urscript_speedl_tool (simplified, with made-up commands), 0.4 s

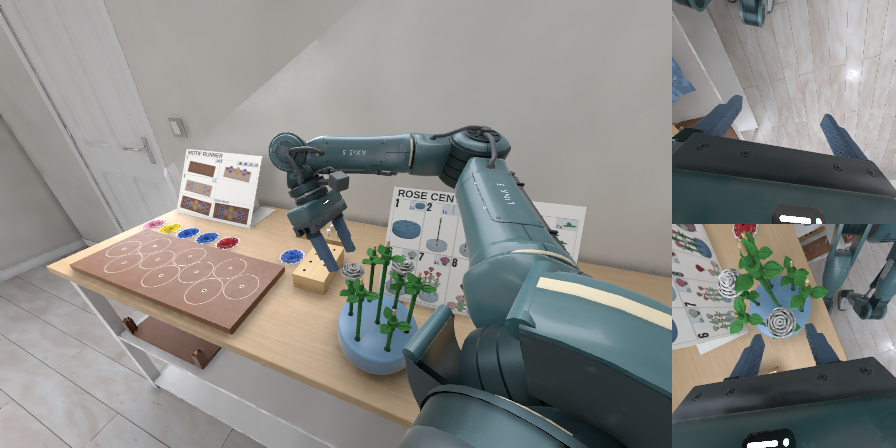R 9 267 347, 42 87 -25, -51 0 -86, 58. L -453 291 -89, 0 100 0, -73 0 -68, 110. Base. Head -43 30. Camera 480, 0 50 87, 100 0 0

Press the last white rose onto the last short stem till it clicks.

right: speedl(in_tool([0.008, -0.014, -0.039, -0.63, 0.00, 1.12]), a=5)
right: rq_move(121)
left: speedl(in_tool([0.000, 0.000, 0.000, 0.00, 0.00, 0.00]), a=5)
left: rq_move(0)
set_base([0.000, 0.000, 0.000])
set_head([0.00, 0.00])
